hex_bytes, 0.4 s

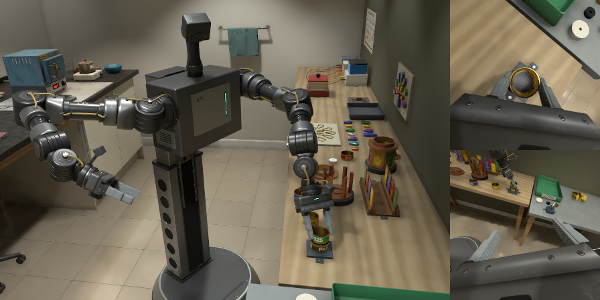R -292 568 946, 88 46 -11, 9 -39 -92, 110. L 260 755 990, 15 85 -51, -96 0 -28, 55. Base. Camera 1673, -2 42 91, 100 5 0

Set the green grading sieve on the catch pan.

8008008008008008000007D47FD84F80080080094F800800800
